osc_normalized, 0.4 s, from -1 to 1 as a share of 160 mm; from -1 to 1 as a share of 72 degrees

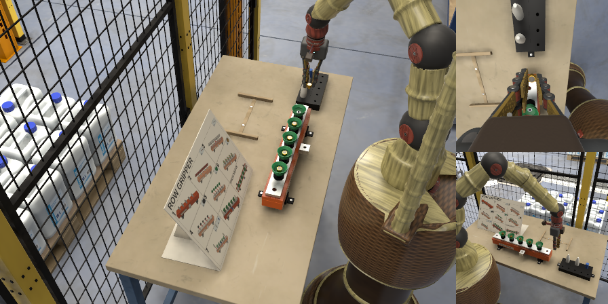R 523 -271 995, 1 -2 -100, -94 -33 -1, 16. Base. Camera -142 1054 2136, 44 -54 -72, -79 -61 -2

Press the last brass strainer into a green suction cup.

[-0.134, 0.532, 0.083, 0.000, 0.000, 0.000, 0.88, 0.000, 0.000, 0.000]
